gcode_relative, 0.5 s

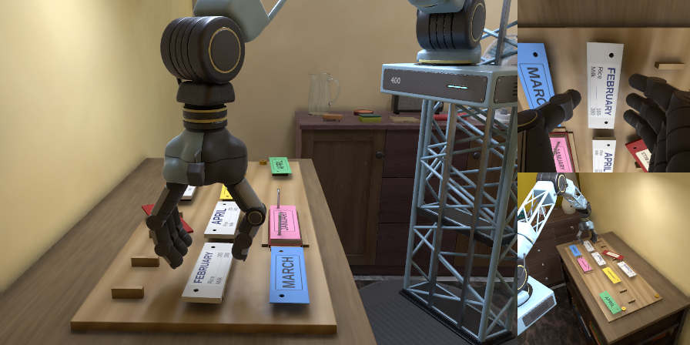R 834 313 81, 0 -2 -100, 87 -49 1, 65, tips 0 -45 176, 30 43 178, 0 43 178, -30 43 178. Base. Camera 1015 879 367, -40 -87 -28, -91 42 0

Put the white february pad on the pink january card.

G91 G1 X0.4 Y0.3 Z-6.4 A0.0 B0.0 C0.0 S65.8
